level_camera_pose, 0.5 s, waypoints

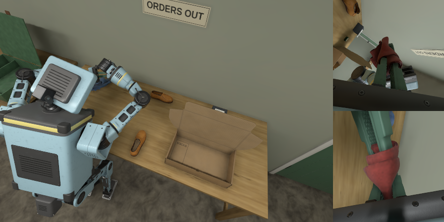R -337 816 949, 2 82 58, -10 -57 81, 13. L -390 808 938, 100 -6 7, -9 -89 44, 9. Base. Camera 1071, 5 79 61, 100 -6 0
R416704487502582558490443581013 L403702485600494507491411544009 B500500500

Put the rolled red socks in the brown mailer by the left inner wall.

R416704487502582558490443581007 L398702484599493507491408537007
